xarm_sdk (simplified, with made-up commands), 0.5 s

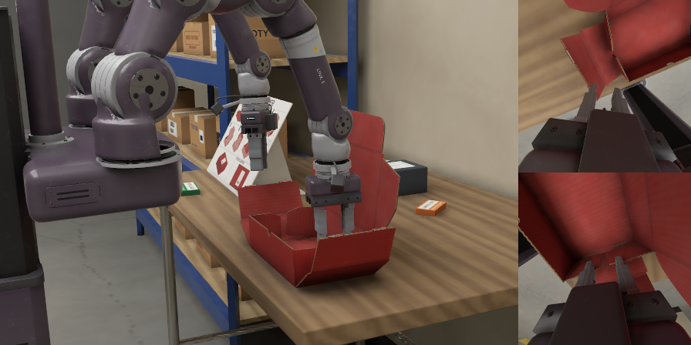R 431 -116 83, 3 0 -100, 98 -19 3, 40. L 401 192 172, -2 -11 -99, -57 -81 10, 30. Base. Camera -133 -1180 494, 35 91 -23, 93 -37 -3
right.set_servo_cartesian([430.7, -116.1, 83.5, 178.2, -0.4, 78.9])
right.set_gripper_position(360)
left.set_servo_cartesian([401.4, 192.4, 171.6, 174.2, -2.9, -34.8])
left.set_gripper_position(273)
base.move(0.0, 0.0, 0.0)

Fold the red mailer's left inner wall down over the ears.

right.set_servo_cartesian([431.6, -116.4, 73.2, 178.8, -0.5, 78.9])
right.set_gripper_position(375)
left.set_servo_cartesian([394.9, 254.4, 142.5, 158.8, -3.5, -2.9])
left.set_gripper_position(201)
base.move(-0.1, 0.1, 0.0)
